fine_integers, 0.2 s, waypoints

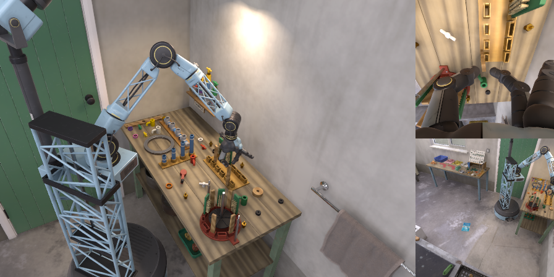R 442 -536 188, 5 -4 -100, 78 -62 7, 21, tips 0 -23 176, 30 121 160, 0 21 178, -30 125 157. Base. Camera -801 -874 1291, 75 29 -59, 39 -92 5
44162,-53605,18775,27778,13354,477,2056,0,-2280,17582,3035,12091,16046,0,2106,17814,-3034,12454,15713,0,0,0

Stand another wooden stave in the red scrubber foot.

44162,-53605,17275,27832,13251,473,2097,0,-2325,17595,3034,12424,15704,0,2108,17842,-3034,12391,15712,-4,-1,-3
